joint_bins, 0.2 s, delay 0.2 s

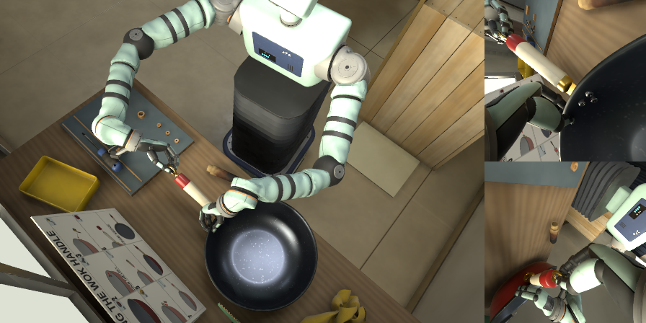R joints 96 47 -77 56 -47 92 -33, 641 -51 147, 34 90 -28, -92 27 -28, 0, tips 12 34 103, 17 41 104, 3 46 105. L joints 76 36 -31 75 86 -91 -31, 702 139 82, 46 28 -84, -11 96 26, 0, tips 12 -34 103, 18 -43 105, 3 -43 103. Torso joints 130. Base. Camera 905 306 1070, -39 -20 -90, -55 83 6

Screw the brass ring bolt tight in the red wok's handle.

120 130 130 133 160 110 199 0 127 124 129 128 130 129 128 132 129 128 128 128 128 128 128 128 1 128 128 128 128 128 128 128 128 128 128 128 128 128
